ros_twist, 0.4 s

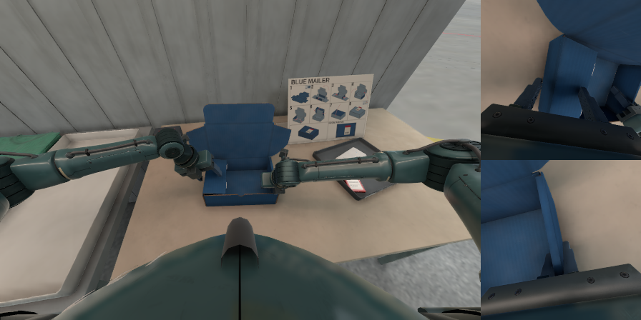R 464 -123 22, 46 1 -89, 3 -100 1, 9. L 461 111 80, 23 -31 -92, 2 -95 33, 68. Base. Head 0 47. Camera 106 0 538, 68 0 -73, 0 -100 0

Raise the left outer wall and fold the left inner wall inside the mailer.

right_twist: {linear: {x: 0.000, y: 0.000, z: 0.000}, angular: {x: 0.00, y: 0.00, z: 0.00}}
right_gripper: {position: 0.007}
left_twist: {linear: {x: -0.004, y: 0.018, z: -0.074}, angular: {x: 0.60, y: -0.45, z: 0.10}}
left_gripper: {position: 0.016}
cmd_vel: {linear: {x: 0.000, y: 0.000}, angular: {z: 0.000}}
head: {pan: 0.00, tilt: 0.00}
